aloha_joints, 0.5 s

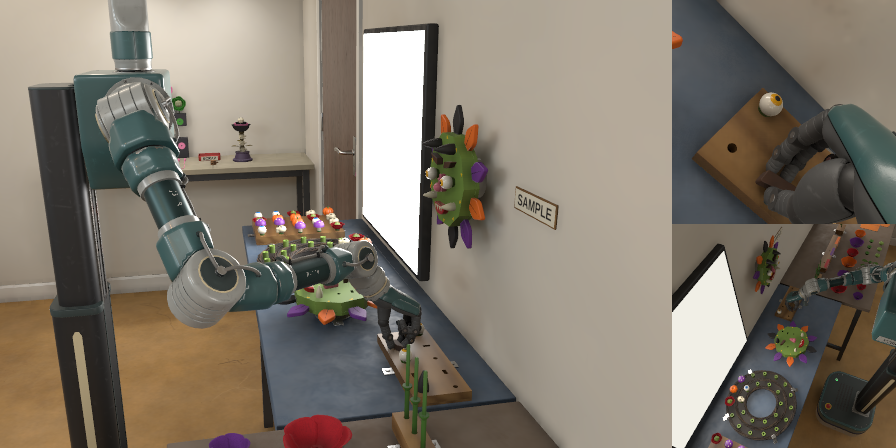R joints 21 42 -42 97 27 -54 32, 540 -182 36, 0 0 -100, 99 17 0, 9, tips 15 34 125, 24 58 126, 7 58 126, -10 40 66, -21 39 59. Torso joints 803. Base. Camera 198 -1295 626, 18 94 -28, 98 -19 -1
[0.375, 0.739, -0.735, 1.695, 0.463, -0.940, 0.559, 0.09, 0.015, 0.034, 0.125, 0.024, 0.058, 0.126, 0.007, 0.058, 0.126, -0.010, 0.040, 0.066, -0.021, 0.039, 0.059, 0.803, 0.000, 0.000, 0.000]

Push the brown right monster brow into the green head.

[0.382, 0.752, -0.726, 1.726, 0.485, -0.964, 0.562, 0.00, 0.017, 0.049, 0.120, 0.022, 0.050, 0.122, 0.006, 0.051, 0.122, -0.010, 0.040, 0.061, -0.020, 0.040, 0.054, 0.803, 0.000, 0.000, 0.000]
